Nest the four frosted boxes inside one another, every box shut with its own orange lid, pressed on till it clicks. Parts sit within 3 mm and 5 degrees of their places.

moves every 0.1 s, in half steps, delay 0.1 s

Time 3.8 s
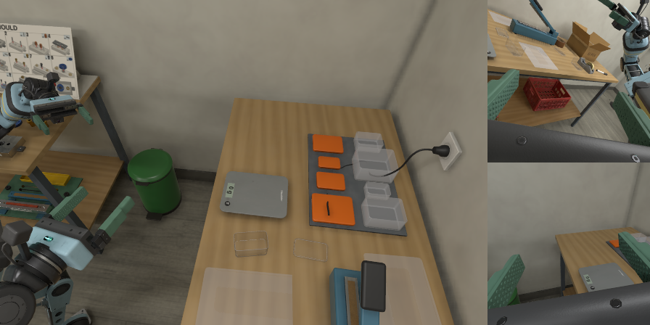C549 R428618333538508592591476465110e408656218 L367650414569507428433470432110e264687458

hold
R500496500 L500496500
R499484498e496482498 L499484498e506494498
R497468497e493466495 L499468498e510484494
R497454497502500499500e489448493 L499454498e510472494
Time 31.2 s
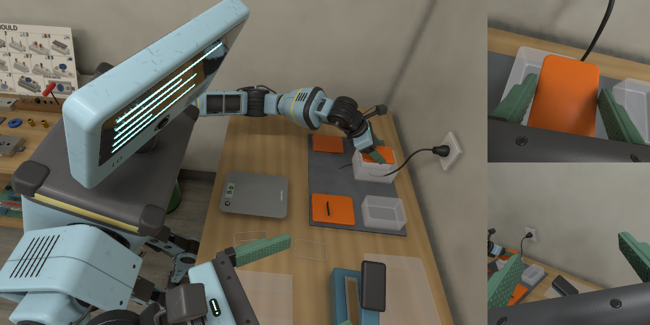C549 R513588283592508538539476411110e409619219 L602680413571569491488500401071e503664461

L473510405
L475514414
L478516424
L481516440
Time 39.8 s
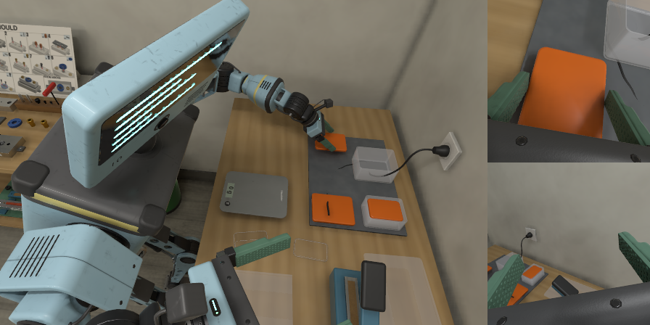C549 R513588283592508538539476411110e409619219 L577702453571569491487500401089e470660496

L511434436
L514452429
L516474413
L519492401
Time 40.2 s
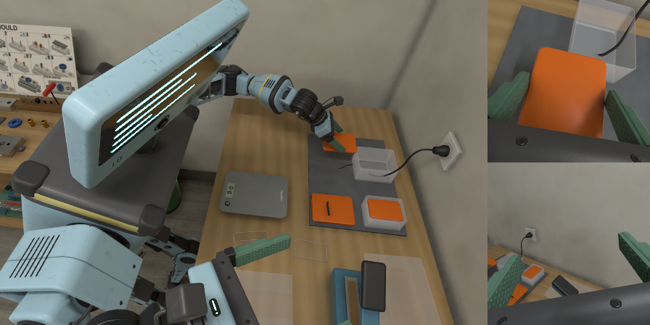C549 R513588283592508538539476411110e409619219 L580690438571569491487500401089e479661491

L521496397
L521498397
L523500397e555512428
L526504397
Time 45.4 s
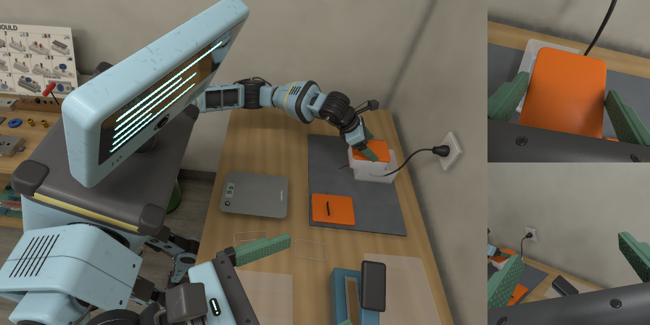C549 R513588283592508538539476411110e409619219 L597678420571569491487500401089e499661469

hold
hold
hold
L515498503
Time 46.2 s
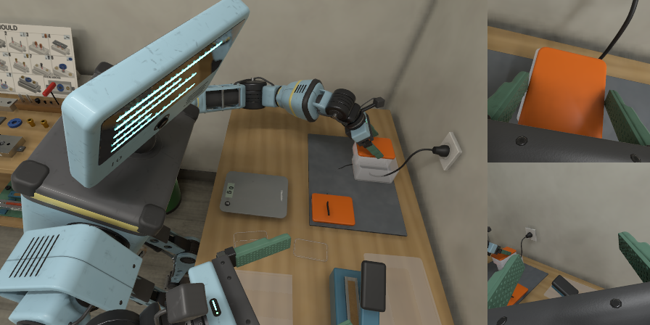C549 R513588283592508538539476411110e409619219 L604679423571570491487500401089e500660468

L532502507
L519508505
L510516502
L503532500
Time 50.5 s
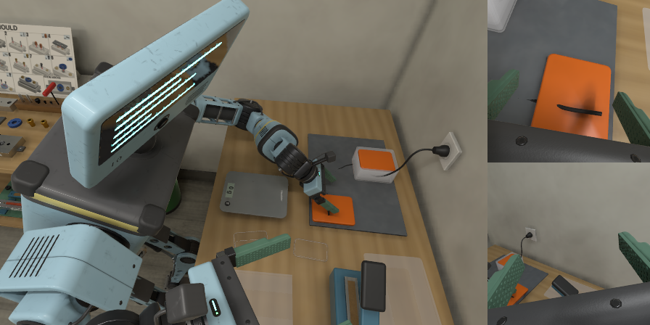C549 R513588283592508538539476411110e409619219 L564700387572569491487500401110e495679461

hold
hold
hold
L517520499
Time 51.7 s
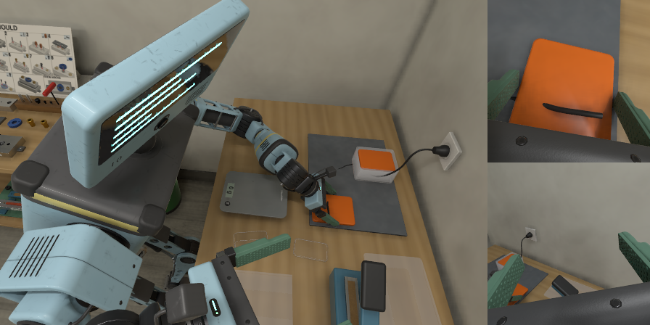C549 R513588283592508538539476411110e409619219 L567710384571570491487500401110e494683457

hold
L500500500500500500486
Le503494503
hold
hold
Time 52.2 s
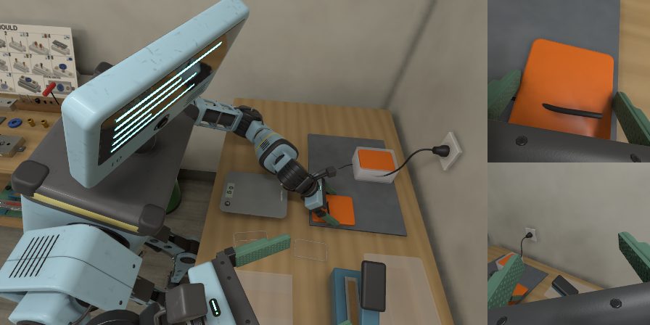C549 R513588283592508538539476411110e409619219 L567710384571569491487500401107e495682457

L504490505
L510472512
L523454525
L536446537
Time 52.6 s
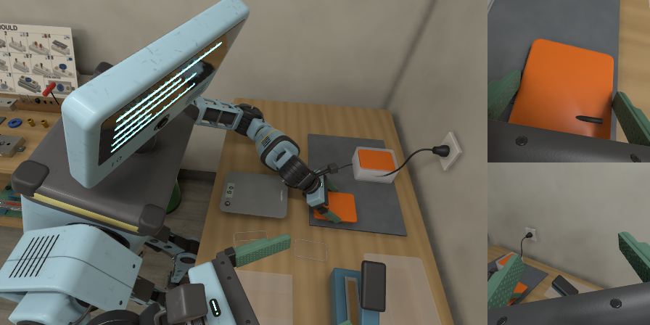C549 R513588283592508538539476411110e409619219 L568706385571569491487500401107e495681458

L545440548
L548436551
L550444554
L553460554
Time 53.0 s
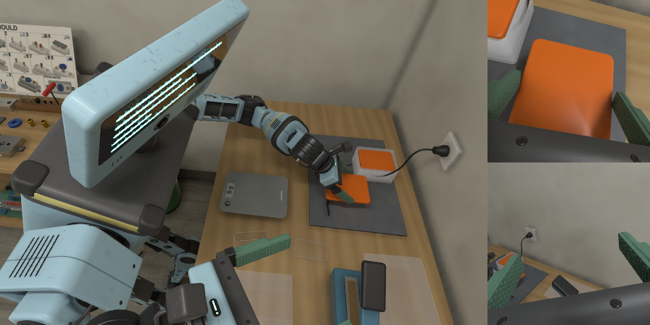C549 R513588283592508538539476411110e409619219 L578693395571569491487500401107e497674463

L558478561
L564492567
L566500570
L565504568
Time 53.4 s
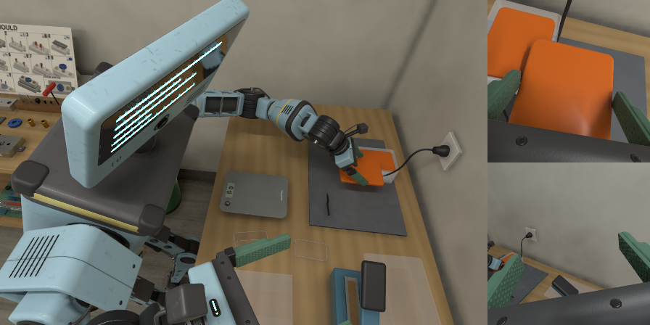C549 R513588283592508538539476411110e409619219 L591690409571570491487500401107e498668466

L556506560
L547506550
L531504534e504488502
L514502514
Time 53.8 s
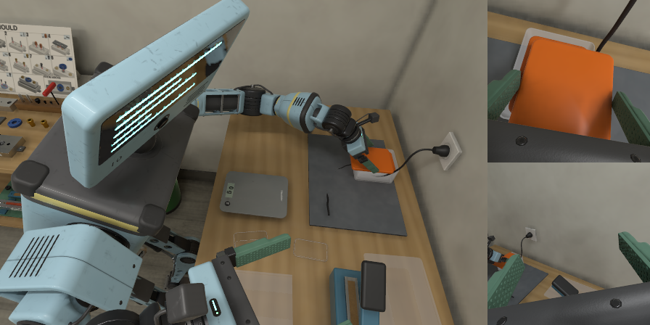C549 R513588283592508538539476411110e409619219 L603691421571570491487500401107e499666466

hold
hold
hold
L522504508
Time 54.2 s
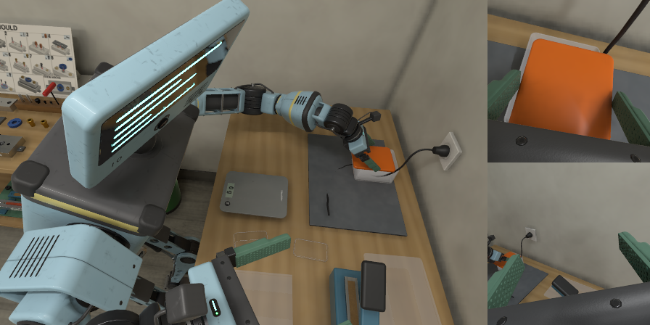C549 R513588283592508538539476411110e409619219 L604691422571570491487500401107e500665466

L540506514
L533510511
L515514506
L504516502
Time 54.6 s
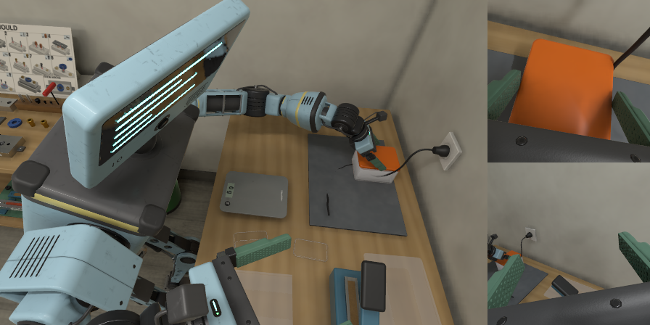C549 R513588283592508538539476411110e409619219 L610693424571570491487500401107e502664463

L500516500
L500512500
hold
hold
L500512500
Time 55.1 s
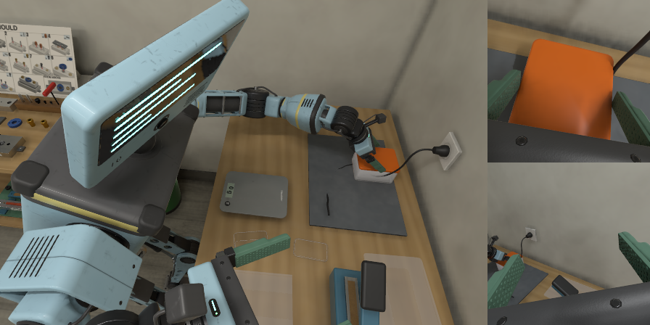C549 R513588283592508538539476411110e409619219 L610695424571570491487500401107e502665462

L500518500500502503500
L500524500501500504500
L500528500502500506500
L500530500
hold
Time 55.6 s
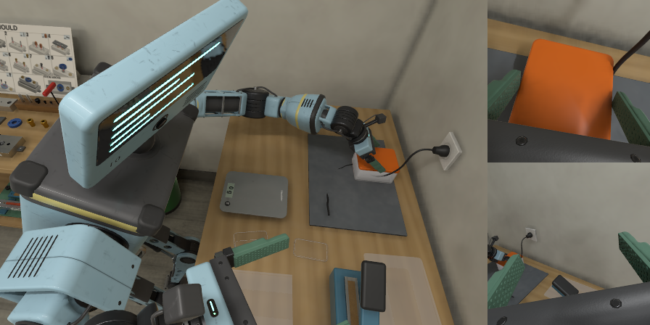C549 R512588283592508538539476411110e409619219 L610695424571570491487500401107e502665462

hold
L500514500500500503500
L500502500500500500500
L500494500
L500488500
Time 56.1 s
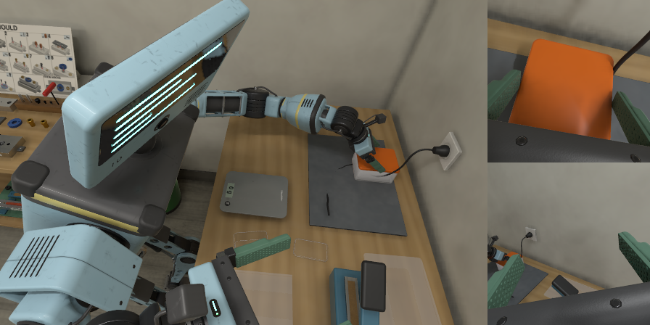C549 R513588283592508538539476411110e409619219 L610695424571570491487500401107e502665462

L500494500
L499506498
hold
L500502500
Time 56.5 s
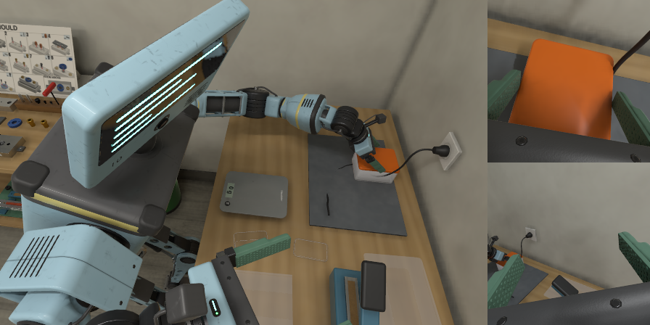C549 R513588283592508538539476411110e409619219 L610695424571570491487500401107e502665462

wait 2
L500502500500500500514
hold
L500496500
L500482500
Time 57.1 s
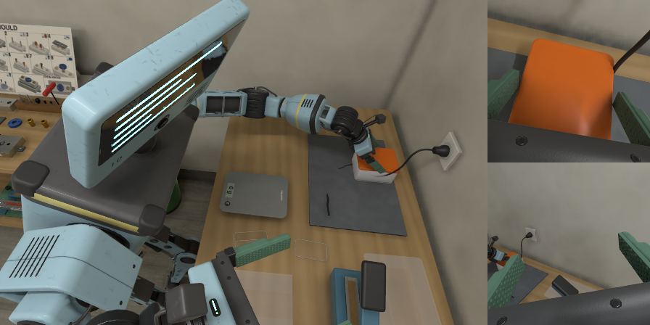C549 R513588283592508538539476411110e409619219 L610696424571570491487500401110e502665462

L496466501
L484456503
L470450504
L458446506
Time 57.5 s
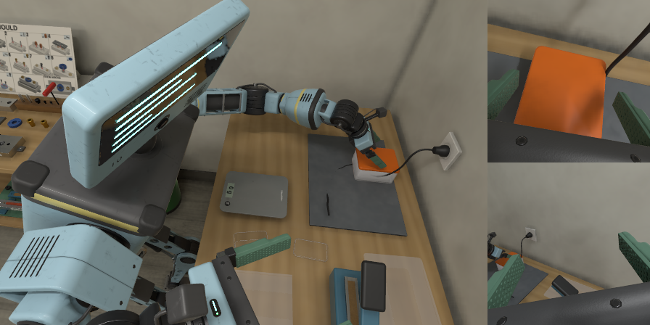C549 R513588283592508538539476411110e409619219 L608688425571570491487500401110e502663464

L455450506
L460458505
L473474502
L488488502
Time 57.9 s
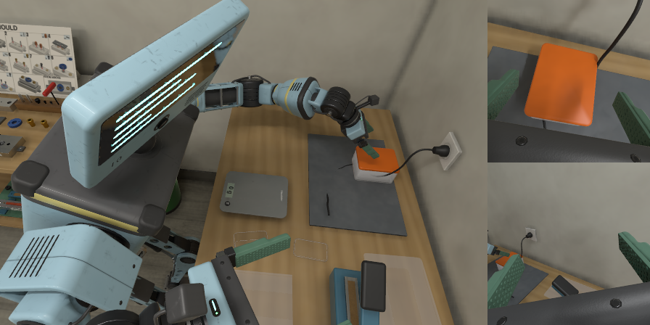C549 R513588283592508538539476411110e409619219 L599678426571569491487500401110e498660471

hold
hold
hold
hold
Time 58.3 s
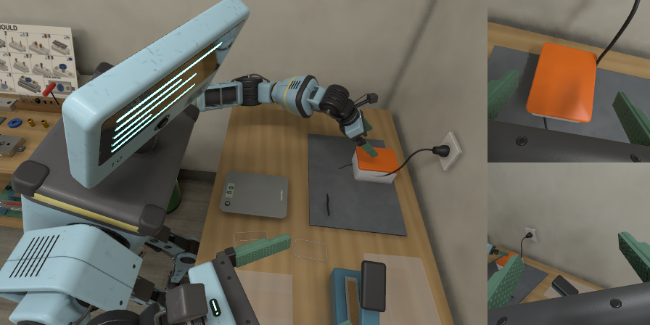C549 R513588283592508538539476411110e409619219 L598677426571570491487500401110e497660472

hold
hold
hold
hold
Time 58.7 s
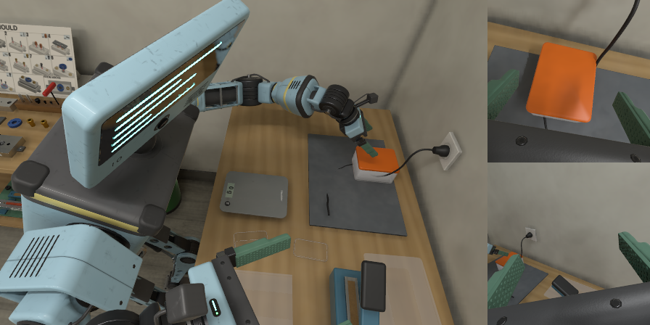C549 R513588283592508538539476411110e409619219 L598677426571570491487500401110e497660472

hold
hold
hold
hold
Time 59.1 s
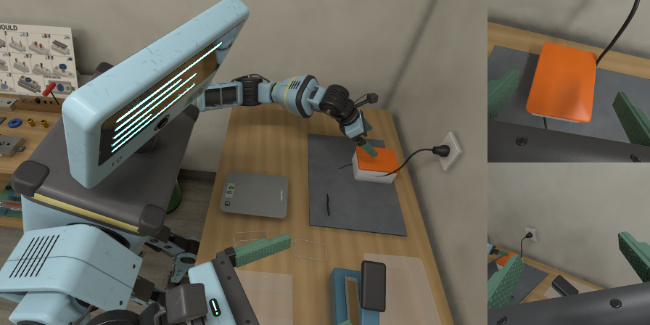C549 R513588283592508538539476411110e409619219 L598677426571570491487500401110e497660472

done
